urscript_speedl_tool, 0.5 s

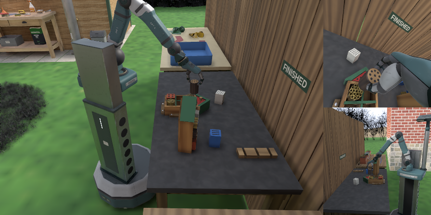R 183 581 1159, 8 99 14, 89 -1 -46, 47, tips 15 14 124, 21 77 125, 4 76 125. Base. Camera 1599, -2 55 83, 100 3 0

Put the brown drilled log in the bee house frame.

speedl(in_tool([-0.034, -0.143, 0.035, 0.00, -0.03, -0.04]), a=5)
rq_move(170)
set_thumb([0.000, 0.000, 0.000])
set_index([0.000, 0.000, 0.000])
set_middle([0.000, 0.000, 0.000])
set_base([0.000, 0.000, 0.000])
